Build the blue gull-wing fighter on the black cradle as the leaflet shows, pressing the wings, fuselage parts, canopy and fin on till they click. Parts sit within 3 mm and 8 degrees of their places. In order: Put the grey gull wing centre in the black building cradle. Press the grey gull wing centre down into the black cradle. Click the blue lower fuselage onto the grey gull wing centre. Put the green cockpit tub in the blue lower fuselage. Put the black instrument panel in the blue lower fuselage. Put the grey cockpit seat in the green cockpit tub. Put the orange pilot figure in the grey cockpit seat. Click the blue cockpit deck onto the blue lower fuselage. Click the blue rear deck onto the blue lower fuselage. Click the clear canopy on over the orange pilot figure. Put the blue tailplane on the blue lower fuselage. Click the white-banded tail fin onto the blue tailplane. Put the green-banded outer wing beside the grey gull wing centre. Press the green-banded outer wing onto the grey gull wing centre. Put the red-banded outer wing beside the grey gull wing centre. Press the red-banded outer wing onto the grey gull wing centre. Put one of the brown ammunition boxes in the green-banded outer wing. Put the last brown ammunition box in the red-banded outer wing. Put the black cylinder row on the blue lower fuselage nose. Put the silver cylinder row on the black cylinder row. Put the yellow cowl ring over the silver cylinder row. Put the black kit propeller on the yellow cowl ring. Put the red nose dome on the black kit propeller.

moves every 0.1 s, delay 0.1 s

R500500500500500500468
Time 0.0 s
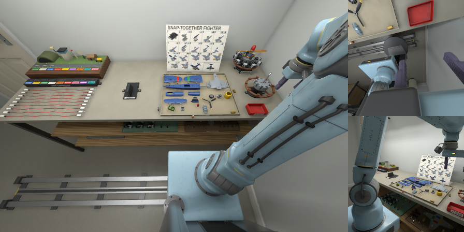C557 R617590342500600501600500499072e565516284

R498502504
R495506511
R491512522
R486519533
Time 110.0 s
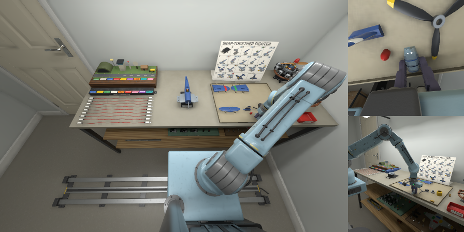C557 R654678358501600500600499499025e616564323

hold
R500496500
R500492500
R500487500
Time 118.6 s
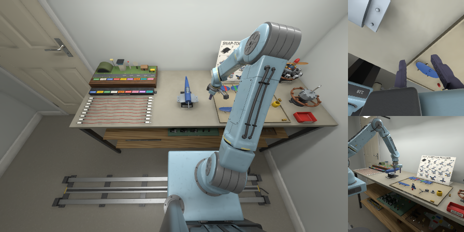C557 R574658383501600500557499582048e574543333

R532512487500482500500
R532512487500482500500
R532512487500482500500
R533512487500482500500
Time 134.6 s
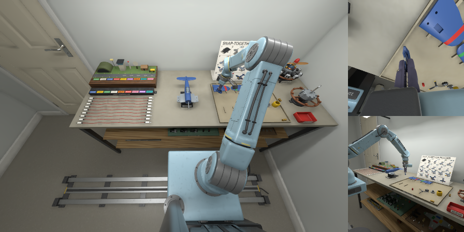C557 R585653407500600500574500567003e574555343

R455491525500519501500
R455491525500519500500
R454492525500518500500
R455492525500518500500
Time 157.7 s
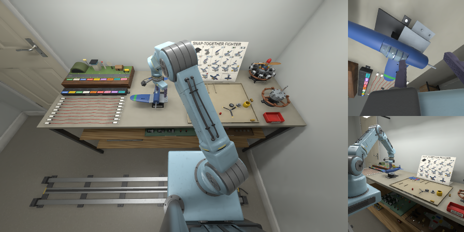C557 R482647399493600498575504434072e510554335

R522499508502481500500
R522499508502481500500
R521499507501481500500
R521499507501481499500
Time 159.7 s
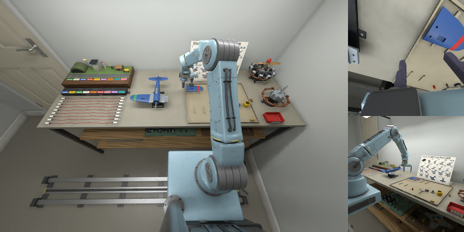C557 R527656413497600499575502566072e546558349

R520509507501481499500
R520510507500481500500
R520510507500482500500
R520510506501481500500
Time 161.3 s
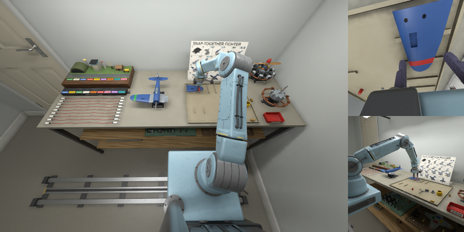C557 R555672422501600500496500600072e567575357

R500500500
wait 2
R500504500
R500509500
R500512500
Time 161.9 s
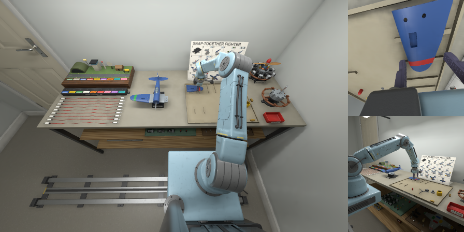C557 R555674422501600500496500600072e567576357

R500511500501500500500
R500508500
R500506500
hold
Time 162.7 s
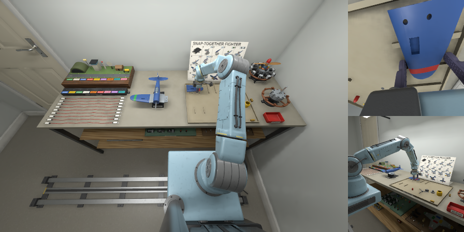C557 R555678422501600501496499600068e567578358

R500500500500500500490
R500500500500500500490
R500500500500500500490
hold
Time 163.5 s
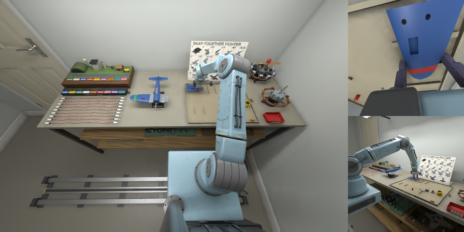C557 R555676422501600501496499600066e567576357

R500485500
R500491500
R500496501
hold
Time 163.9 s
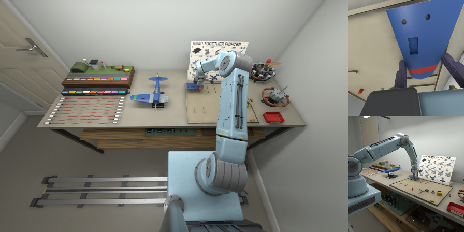C557 R555671422501600501496499600066e567574356

hold
hold
R494498495
R487495489500500499500
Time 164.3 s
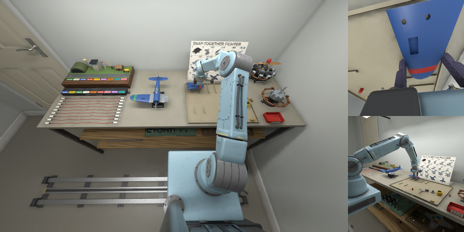C557 R554670421501600501496499600066e567573356

R476492480500500498500
R469490473500500497500
R464489469500499497500
R462488468500499497500
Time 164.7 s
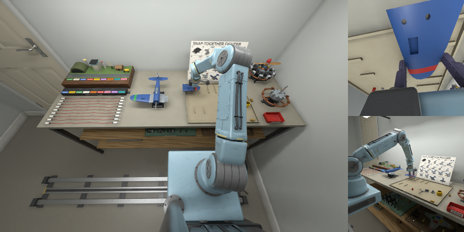C557 R539666409505600501496499600066e558563352

R462488467499500497500
R463488468499500497500
R463488468500500497500
R463489468500499497500
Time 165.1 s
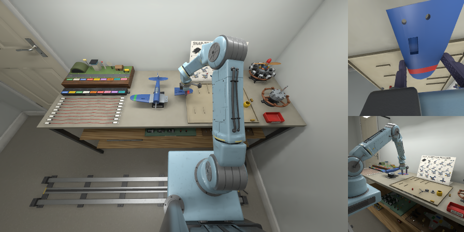C557 R523661395509600501496500600066e546553345

R466491471
R471494476500500498500e482491490
R480499483
R487503489
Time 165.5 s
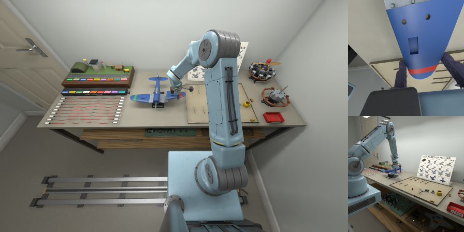C557 R512659386512599501495500600066e537549341

R494504495
hold
R500501500
hold
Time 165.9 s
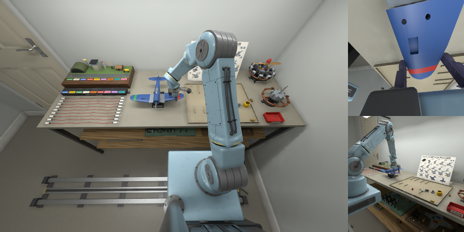C557 R511660385512599501495500600066e536549341

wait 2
R500501500
R501503500500500499500
R501504500
R500504500500500500500
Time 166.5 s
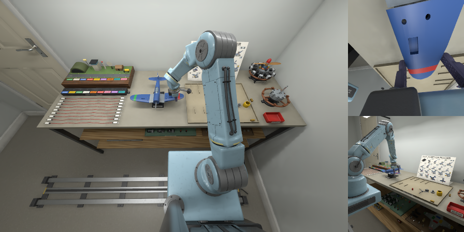C557 R511661385513599500495500600066e536550341

R499504500
R499504500
R499505500
R500505500
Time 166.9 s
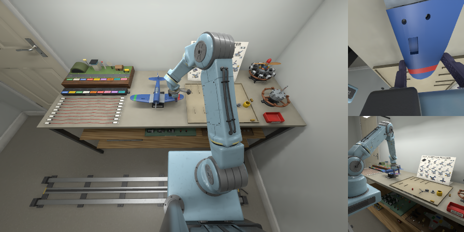C557 R511663385512599501495500600066e535551342

hold
hold
R500502500
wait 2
R500502499
R500502498500500500510
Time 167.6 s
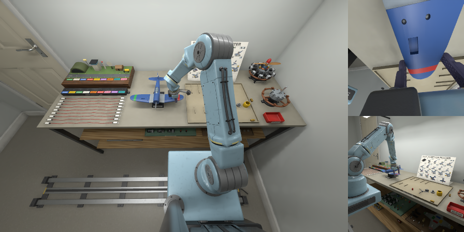C557 R511663386512599501495500600066e535551342

hold
hold
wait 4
R500499499
R500493499
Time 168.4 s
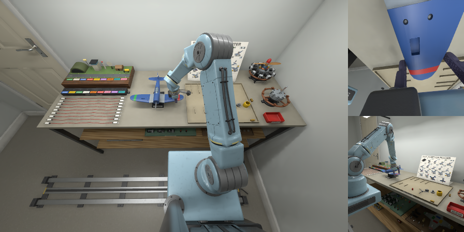C557 R511664385512599501495500600072e535551342

R498486500
R494479502499500500500
R487477504
R474490510498500501500
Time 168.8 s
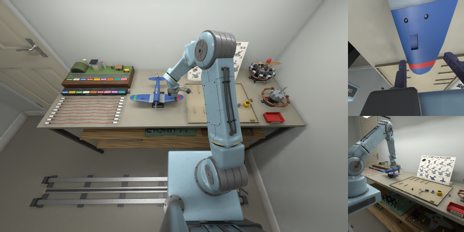C557 R509657385512599500496501600072e535548340

R463504516498501501500
R464514517497501501500
R471514513
R485512507
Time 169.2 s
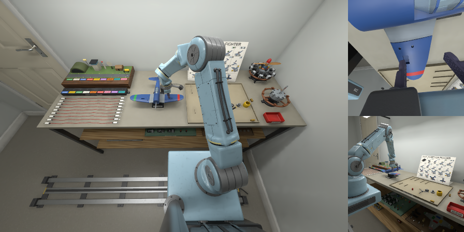C557 R495659392511599497496504600072e528557345

R495511502
R500509500
R501508500
R501510500
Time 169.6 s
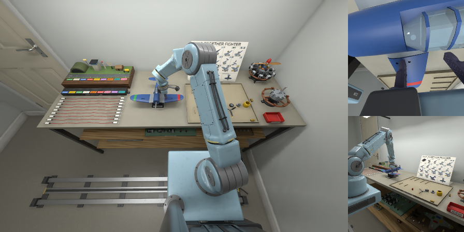C557 R492662393510599497496504600072e526560347

R501514500
R501517500
R501519500
hold
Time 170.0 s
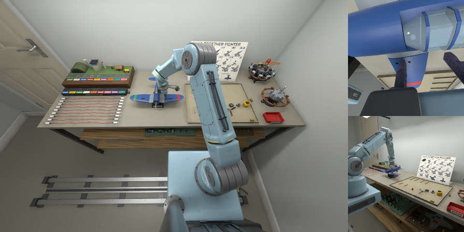C557 R492663394510599497496504600072e526560348

R501519500
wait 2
R501512500
R501503500
R501490500501501500500
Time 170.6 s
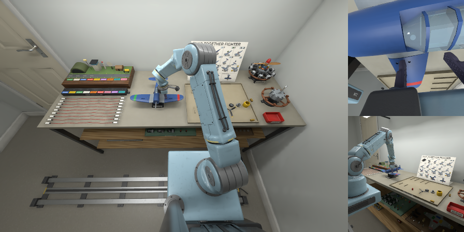C557 R492662393510599496496505600072e526560347

R502476500501502500460
R508467500502508500500
R516471501502515500500
R526484502502519500500
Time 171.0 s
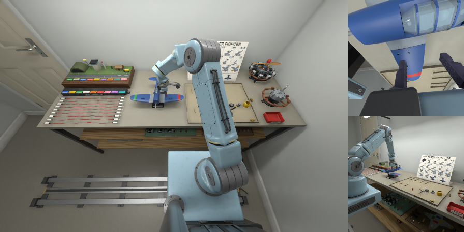C557 R495652393510599497505503600052e529552342

R534496503502519500500
R537503503502519500500
R538505503502519500500
R536505502502518500500
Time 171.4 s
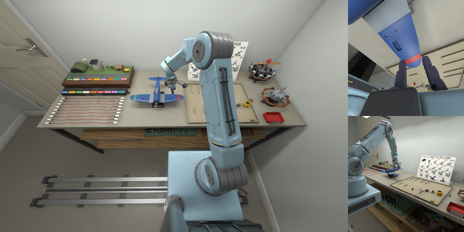C557 R511651394509600497537499593032e536548340

R537505503502519500500
R537504503501519500500
R538504503501519500500
R537505503502519500500
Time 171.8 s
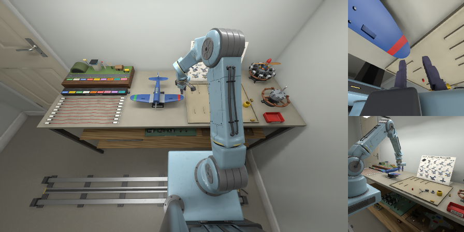C557 R528653395508600497562497579032e543547340

R536505502502519500500
R536505502502518500500
R537505503501518500500
R537505503501519500500
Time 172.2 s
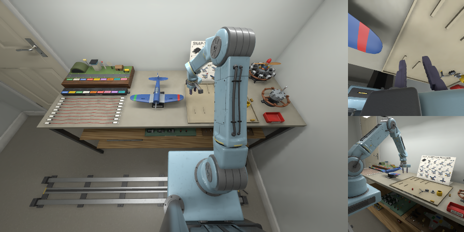C557 R544655395507600498581496558032e550547340

R537505503502519500500
R537504502502519500500
R537504502501519500500
R537505503501518500500
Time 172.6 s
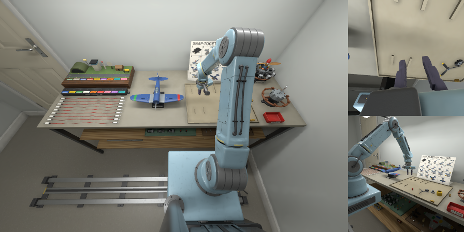C557 R560657396506600498594495532032e556548341

R537505503501519500500
R536505503501519500500
R537505503501519500500
R537504502501518500500
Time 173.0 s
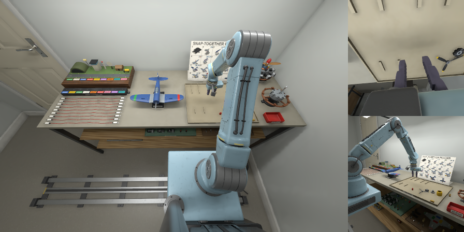C557 R576659397505600498600495504032e563550342

R537504502501519500500
R537505503502519500500
R536505503501519500500
R537504503501519500500
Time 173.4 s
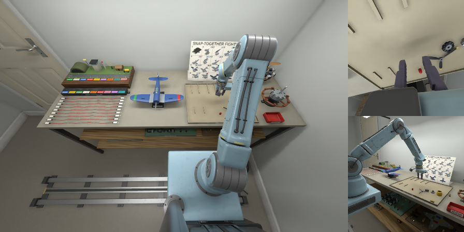C557 R590661398505600499598495479032e570554343

R537505502501519500500
R537505502501518500500
R537504503501519500500
R536505503501519501500
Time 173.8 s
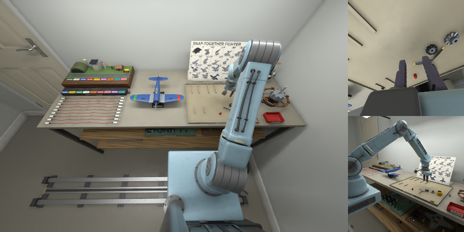C557 R606662399504600499588496452032e578559345

R537505503501519501500
R538505502501519500500
R536505502501518500500
R537504503501519500500
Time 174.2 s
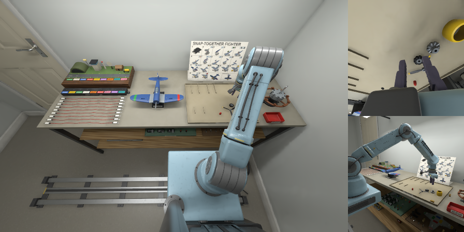C557 R622664399503600499571497429032e586566346

R537505503501519501500
R536505502501519501500
R537505502500519500500
R537504503500519500500
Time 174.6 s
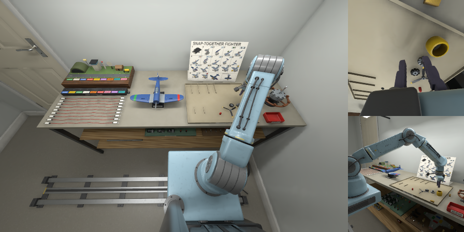C557 R638666400502600500548499412032e594575347

R537505503501519500500
R535506502501517501500
R532507501500514501500
R525509501500508500500
